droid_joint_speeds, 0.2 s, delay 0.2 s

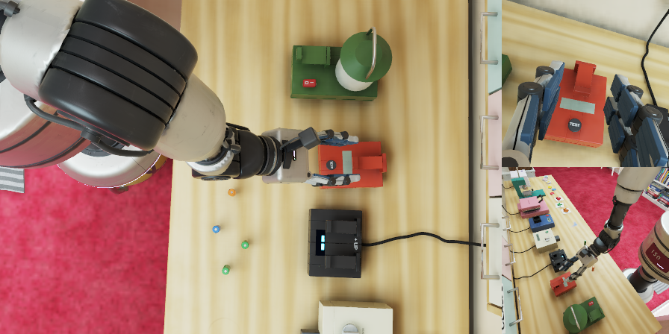R joints 23 63 114 152 53 2, 601 -137 125, 83 6 -55, 6 -100 0, 53. Torso joints 160. Camera 446 -234 968, -1 9 -100, 100 4 0

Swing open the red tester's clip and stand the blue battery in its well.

[-0.04, 0.22, -0.29, 0.02, 0.00, 0.03, 0.73, 0.000]
